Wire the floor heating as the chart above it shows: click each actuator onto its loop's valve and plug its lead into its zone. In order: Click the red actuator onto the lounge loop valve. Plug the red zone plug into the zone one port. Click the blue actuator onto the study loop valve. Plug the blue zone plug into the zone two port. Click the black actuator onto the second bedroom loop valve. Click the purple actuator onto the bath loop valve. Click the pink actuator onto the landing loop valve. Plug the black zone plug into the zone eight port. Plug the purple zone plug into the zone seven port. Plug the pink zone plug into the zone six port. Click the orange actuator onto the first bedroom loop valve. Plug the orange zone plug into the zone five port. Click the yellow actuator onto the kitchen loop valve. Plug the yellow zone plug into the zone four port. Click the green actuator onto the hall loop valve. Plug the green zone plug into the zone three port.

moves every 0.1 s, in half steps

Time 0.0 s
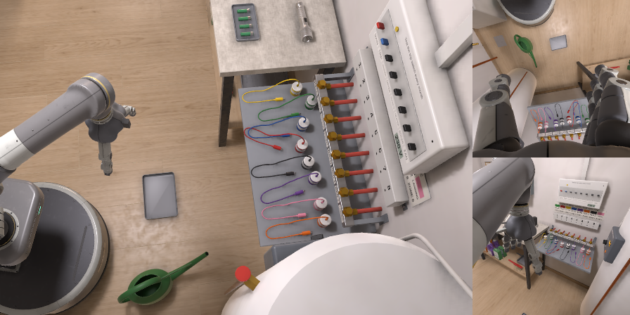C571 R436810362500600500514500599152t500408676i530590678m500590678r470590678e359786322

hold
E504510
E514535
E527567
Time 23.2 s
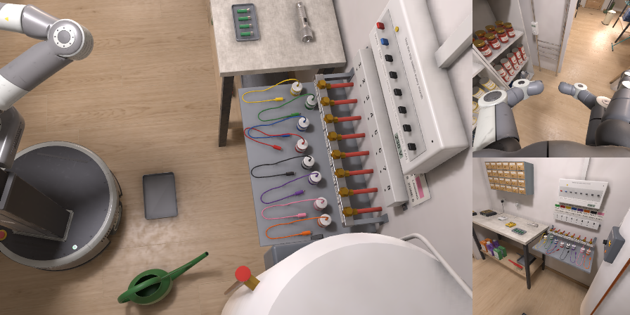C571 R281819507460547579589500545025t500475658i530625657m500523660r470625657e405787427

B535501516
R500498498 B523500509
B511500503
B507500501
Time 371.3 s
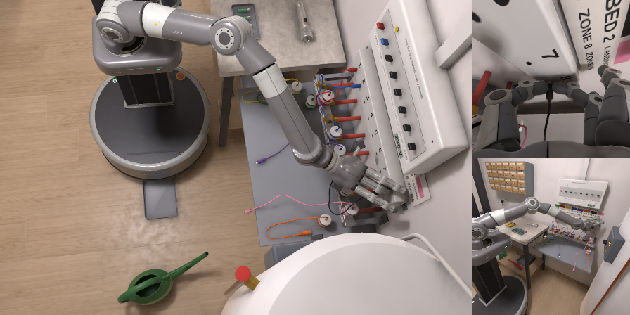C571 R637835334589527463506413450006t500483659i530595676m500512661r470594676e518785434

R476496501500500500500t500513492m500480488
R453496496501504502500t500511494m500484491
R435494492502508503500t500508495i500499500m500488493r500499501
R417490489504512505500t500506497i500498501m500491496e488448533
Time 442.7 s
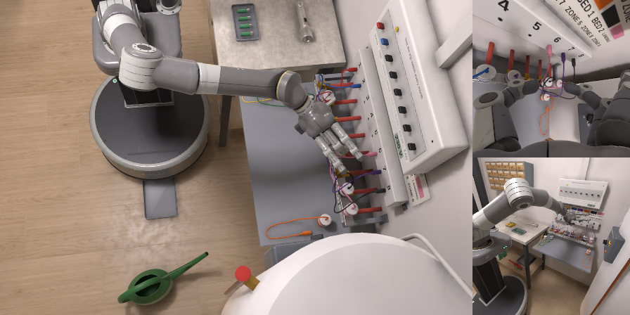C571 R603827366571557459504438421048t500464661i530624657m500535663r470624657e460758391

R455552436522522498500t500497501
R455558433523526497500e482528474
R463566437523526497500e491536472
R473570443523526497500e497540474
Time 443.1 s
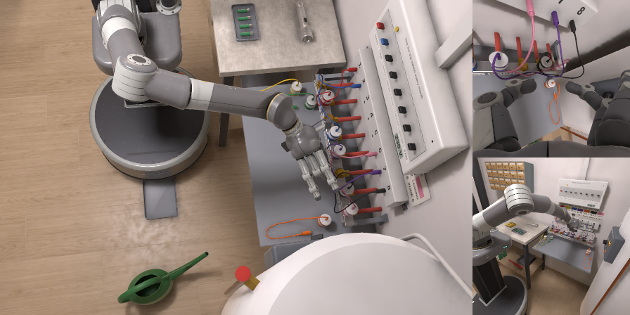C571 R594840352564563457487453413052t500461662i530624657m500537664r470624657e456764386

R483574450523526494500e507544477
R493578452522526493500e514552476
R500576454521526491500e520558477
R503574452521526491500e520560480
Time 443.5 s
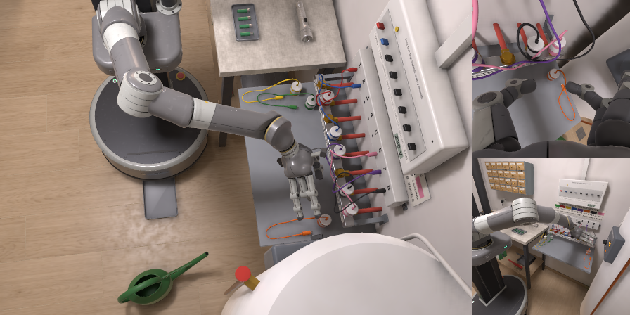C571 R591855342560567456470468410053t500461662i530624657m500537664r470624657e459775380

R503570449520526490500e519560482
R503566449519526488500e519558485
R506562452517524489500e519558488
R507556454514522489500
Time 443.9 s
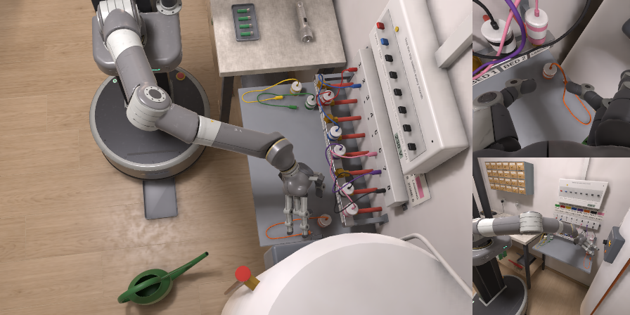C571 R593872329556570455448487416053t500461662i530624657m500537664r470624657e463789377

R505544461511518489500
R503530472508512491500
R500516487505508496500
R500504497
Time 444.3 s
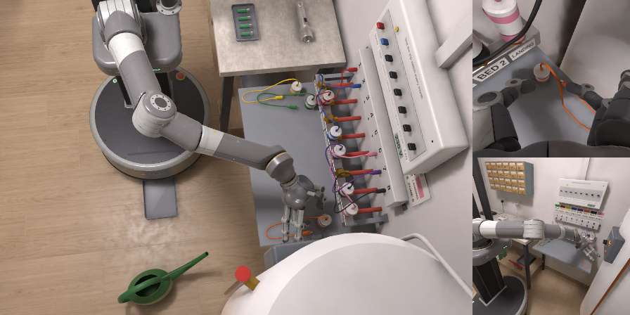C571 R593880323555570454439497421053t500461662i530624657m500537664r470624657e465796376

hold
hold
hold
R512510499
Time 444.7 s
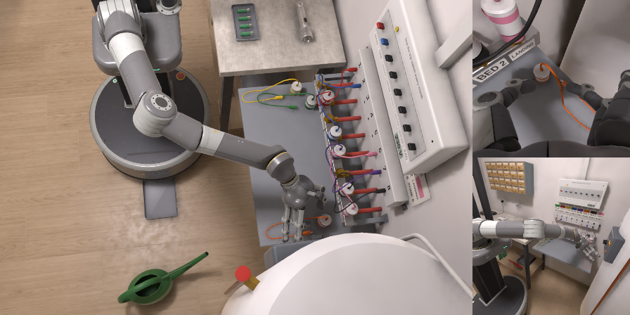C571 R594880323555570454439497421053t500461662i530624657m500537664r470624657e466796376

R525520496
R535530496
R536528494
R533528494
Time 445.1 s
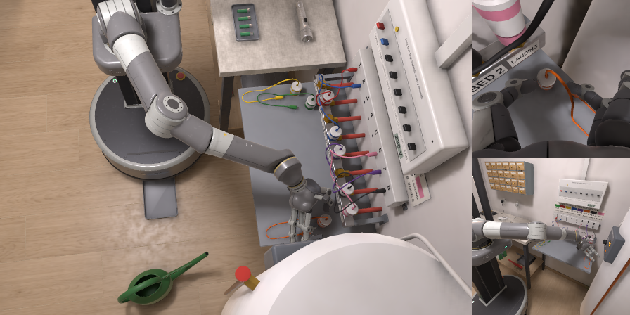C571 R601886321555570454439497421053t500461662i530624657m500537664r470624657e473802378

R532526492
R527524492
R519518492
R508510494
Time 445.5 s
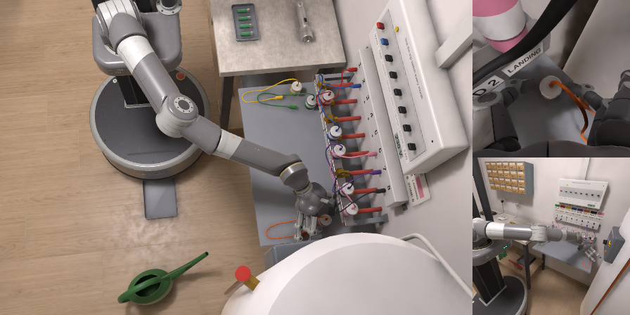C571 R606891320555570454439497421053t500461662i530624657m500537664r470624657e480809381

hold
R500498500
hold
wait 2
Rt500509496m500492496
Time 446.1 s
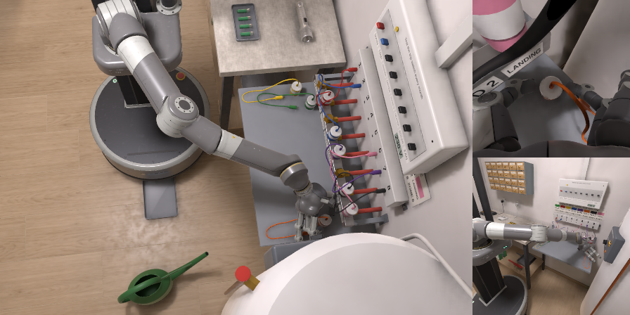C571 R606891320555570454439496421053t500461662i530624657m500537664r470624657e480809381

Rt500513496m500488496
hold
Rt500506498
Rt500496500i500499501m500493497r500499501
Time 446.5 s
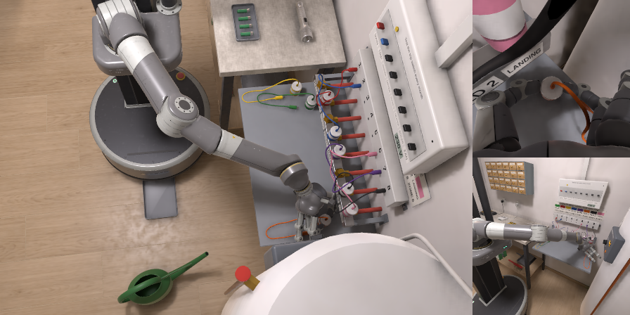C571 R606891320555570454439496421036t500470659i530624657m500529661r470624657e480809381

Rt500511494i500494505m500474489r500496504
Rt500519490i500493506m500464481r500493506
Rt500522489i500492506m500465480r500492506
Rt500522489i500492506r500492506
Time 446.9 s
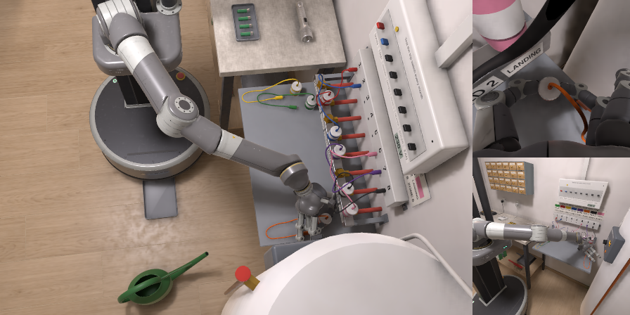C571 R606891320555570454439496421032t500468658i530618663m500524659r470618662e480809381

Ri500492506r500492506
R492492503i500492505r500492505
R480482510500502500500i500492505m500466481r500492505
R464474526500506500500i500492505r500492505e462460484
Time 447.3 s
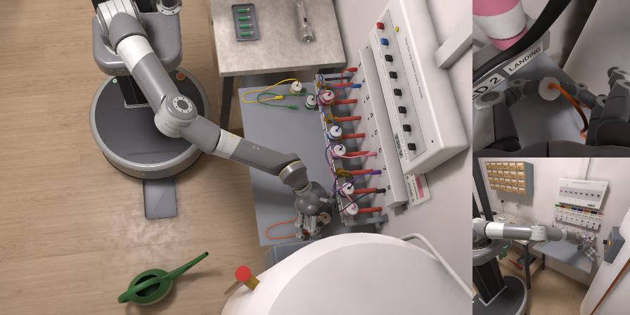C571 R605889321555570454438497422032t500468658i530608669m500524659r470608669e478807380

R449474548500508500500i500492505r500492505e452448482
R439476561500512500500i500492504r500492505e450440486
R434476565500514500500i500493503m500467481r500492504e454442490
R434476565501512502500e458444495
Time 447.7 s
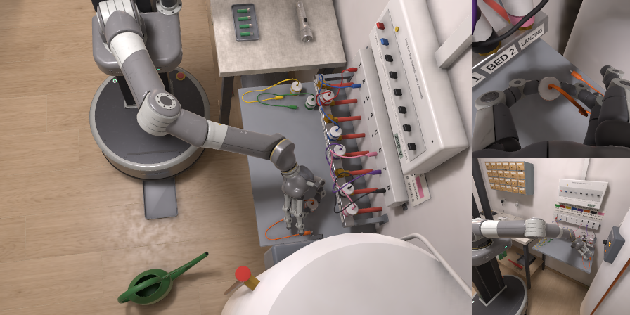C571 R592884333551569449432497427032t500468659i530598675m500524659r470599675e467794377

R434478568501512502500t500521490i500497502m500468482e463450498
R435480572501512502500e468452502
R439484574501510502500e474456505
R441488577501508502500e481460508
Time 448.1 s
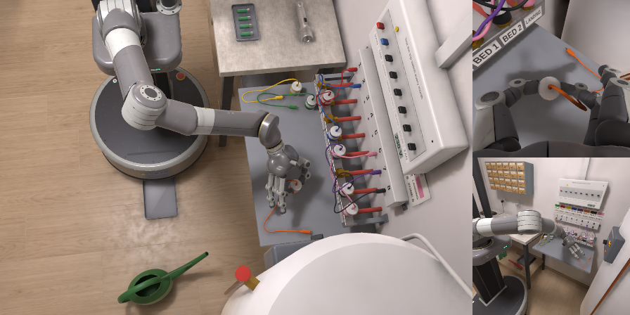C571 R577879349547569445426497433032t500468659i530595676m500524659r470596676e459784377

R441494580501508502500e483464508
R443496583500506503500e490468510
R447500585500504503500e496470511
R450504588e504476512
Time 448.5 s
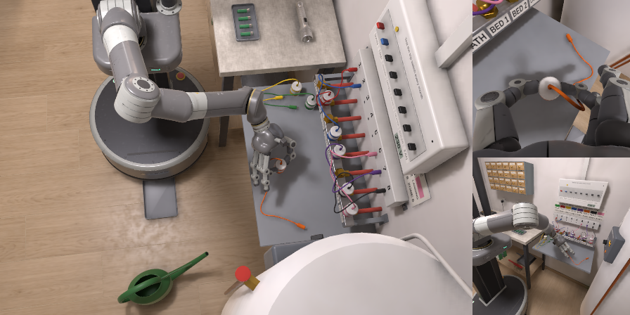C571 R566878364545569443423497436032t500468659i530595677m500524659r470596676e456777379

R453506588e510480513
R455504592501502502500e517480515
R459494591501504502500t500520490m500469483r500498501e526476520
R473476585500504500500e531464529
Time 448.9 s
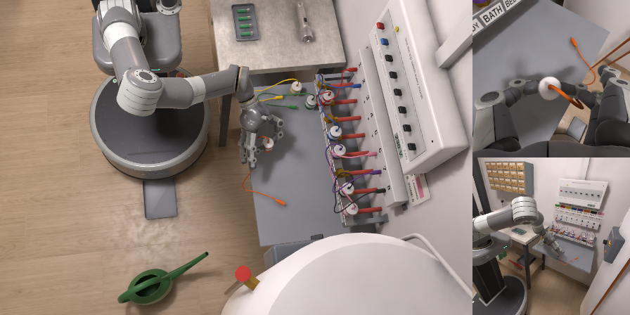C571 R555879387544569443422497437032t500468659i530595677m500524660r470596676e459772382

R491452573500506500500e532452541
R512434551500508503500e527446545
R530424525500510503500e517448540
R541422503501510502500e509458534
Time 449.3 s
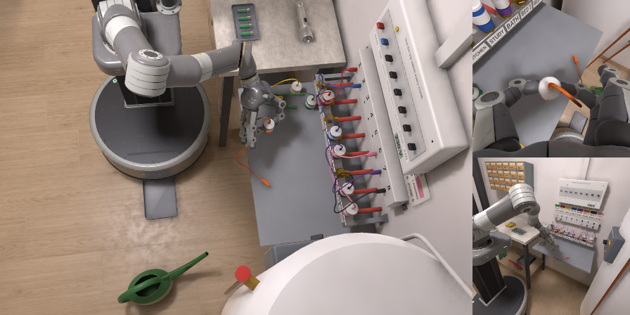C571 R556865398540569440419496442032t500468659i530595677m500524660r470594677e464761391

R547426491501508502500e505468526
R550434483500506500500e506482518
R555442477500504500500e510492513
R557452473500504500500e515502506
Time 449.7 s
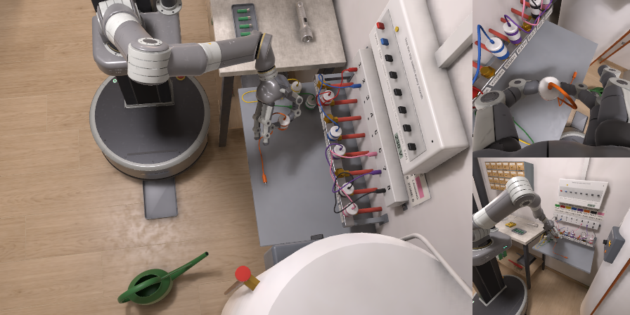C571 R567851394536570438416496446032t500468659i530595677m500524660r470594677e466756395

R556460471
R556470468
R555474467
R554480465e522524493
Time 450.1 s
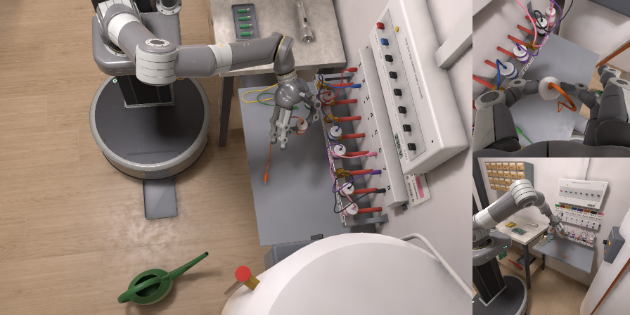C571 R580843387535570438415496447032t500468659i530595677m500524660r470594677e470759395

R552484466499498498500e523530490
R552488466
R551490468499496498500
R545492470
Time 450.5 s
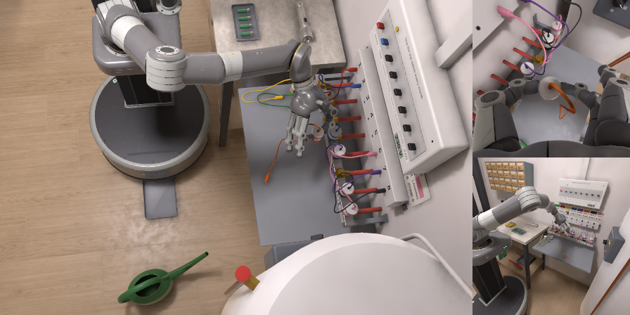C571 R592841379536570438416496446032t500468659i530595677m500524660r470594677e476765394

R539494472
R526496482
R511498491
hold
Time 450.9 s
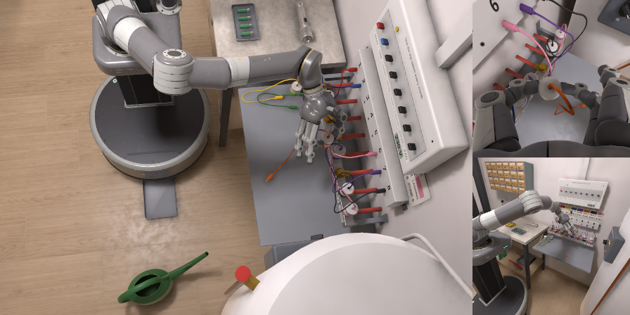C571 R598840375537570438416496446032t500468659i530595677m500524660r470594677e480768394

hold
hold
hold
hold
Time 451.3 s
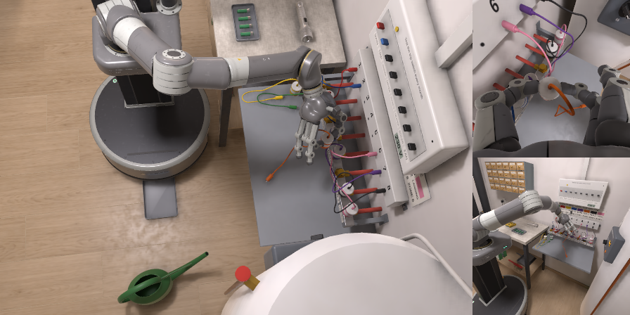C571 R598840375537569438416496445032t500468659i530595677m500524660r470594677e479768394

R518498501e513514500
R537498502
R547502501
R550500499
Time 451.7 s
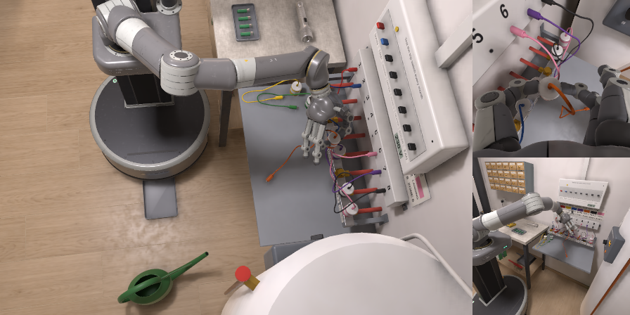C571 R605840375537569438416496446032t500468659i530595677m500524660r470594677e485772396

R546502494
R540506486
R528512478e517532499
R518516471
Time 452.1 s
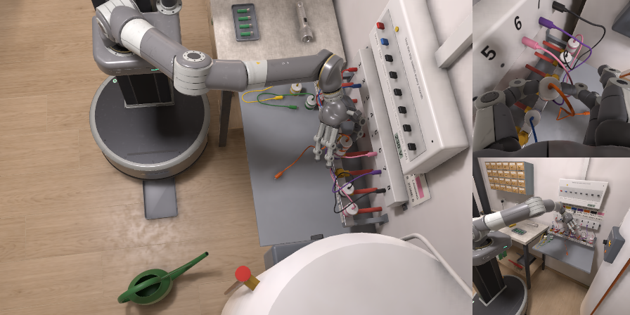C571 R614842372537569438416496446032t500468659i530595677m500524660r470594677e492778398

R509520470
R506522472
R505528473
R503530478502502499500
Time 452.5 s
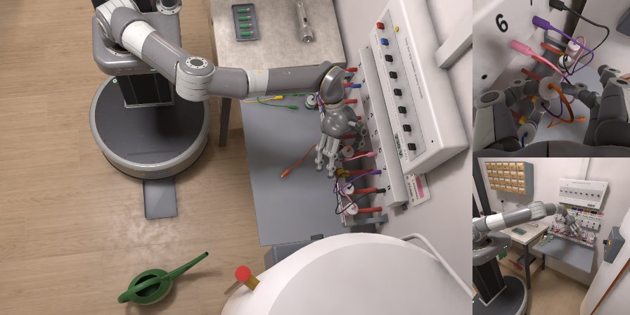C571 R616847365537569438416496446032t500468659i530595677m500524660r470594677e493783397

R501532479500504500500
R501530479
R501528479500502500500
R500526477
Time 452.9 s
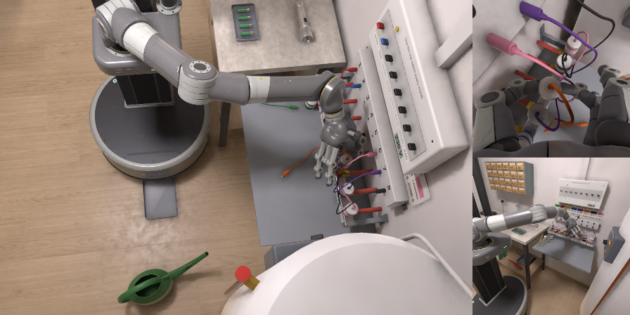C571 R616854360535570437415496448032t500468659i530595677m500524660r470594677e495787397

R501522479
R502516480
R502508486
hold
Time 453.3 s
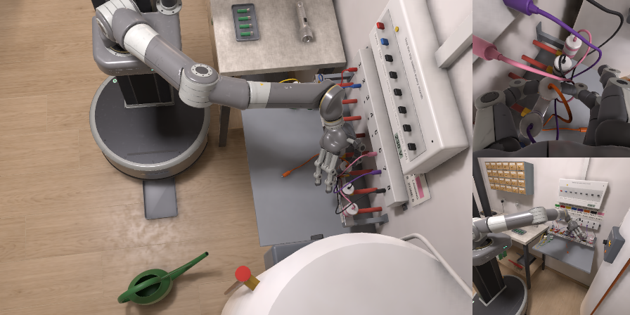C571 R617858356535570437415496448032t500468659i530595677m500524660r470594677e496790396

hold
hold
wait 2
R507498499
R516498498
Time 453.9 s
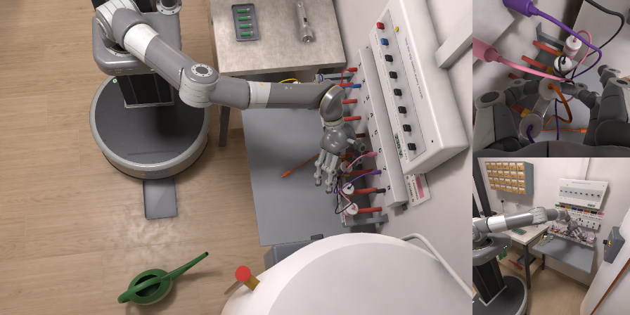C571 R617858356535570437415496448032t500468659i530595677m500524660r470594677e496790397

R519498498
R517496499
R510496500
hold
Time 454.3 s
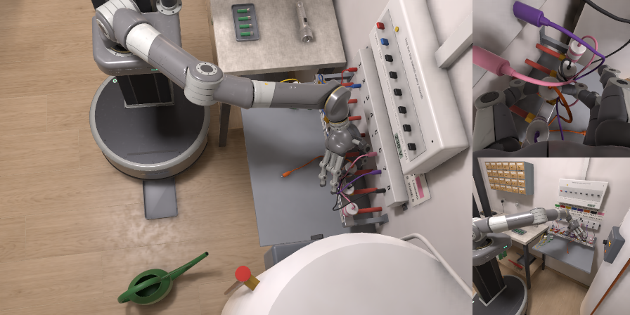C571 R621857356535570437415496448032t500468659i530595677m500524660r470594677e499792399

hold
hold
hold
R500508500500504500500
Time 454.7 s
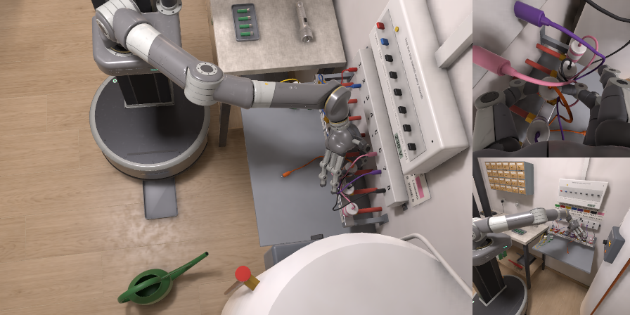C571 R621857356535570437415496448032t500468659i530595677m500524660r470594677e499792399

R501518502500508500500
R501518502500510500500
R497508500500514500500
R497502500499522498500e528522526
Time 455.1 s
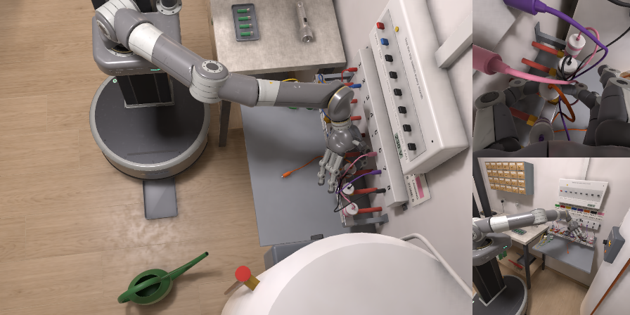C571 R621860356529569434410496457032t500468659i530595677m500524660r470594677e503795402

R497500502500528500500
R498502504500528500500
R496498501500524500500
R491498502500516500500
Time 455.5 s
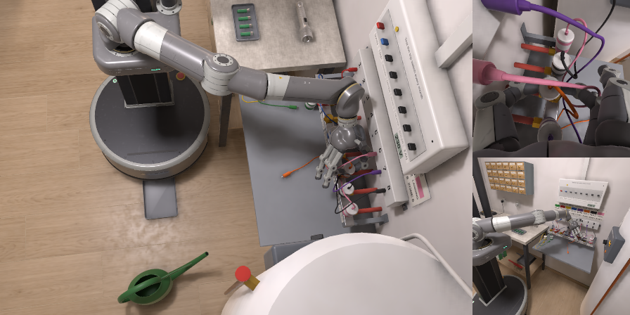C571 R620861356516570430403497475032t500468659i530595677m500524660r470594677e510800411

R486498501
R480498500
R479498499500502500500
hold
